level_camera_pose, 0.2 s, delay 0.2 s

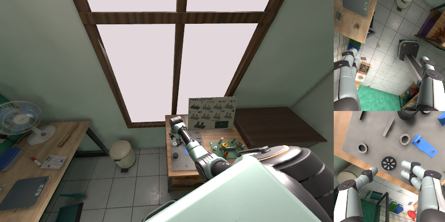R 66 801 439, 2 100 -3, 62 -3 -78, 49, tips 0 -34 145, 12 33 147, -12 33 147. L -553 340 26, 0 100 2, 90 -1 43, 126, tips 0 75 145, 12 -74 147, -12 -74 147. Base. Head -26 46. Camera 862, 0 72 70, 100 0 0
R516700360502600497562497422049t500500500i500500500m500500500 L362585256500600502590499543126t500500500i500500500m500500500 B500500500 E500500

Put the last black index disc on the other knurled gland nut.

R516705360502600498562497422050t500501500
